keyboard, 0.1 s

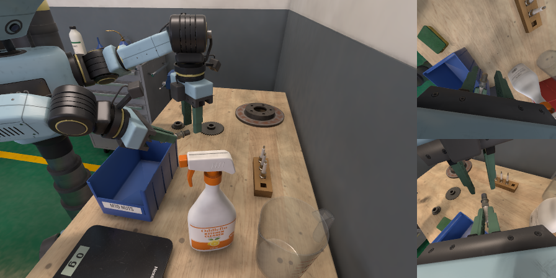R -96 289 422, 68 58 46, 56 0 -83, 9. L -41 274 459, -1 100 -1, 58 0 -82, 38. Camera 489, 0 57 82, 100 0 0

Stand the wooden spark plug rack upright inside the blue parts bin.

R> a3 r1 s2 e1 j1 x9 L> d19 f3 w7 k1 q3 j1 z40
